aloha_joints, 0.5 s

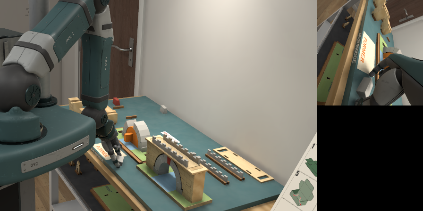R joints -98 50 132 -44 -36, 4 442 33, 32 24 -92, -59 81 0, 39, tips 15 11 124, 15 86 125, 7 43 73. Torso joints 731. Base. Camera 868 -596 732, -53 77 -35, 81 59 7
[-1.714, 0.867, 2.298, -0.775, -0.630, 0.41, 0.015, 0.011, 0.124, 0.015, 0.086, 0.125, 0.007, 0.043, 0.073, 0.731, 0.000, 0.000, 0.000]

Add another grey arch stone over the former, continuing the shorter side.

[-1.704, 0.857, 2.286, -0.733, -0.580, 0.33, 0.015, 0.015, 0.124, 0.015, 0.077, 0.125, 0.007, 0.043, 0.074, 0.731, 0.000, 0.000, 0.000]
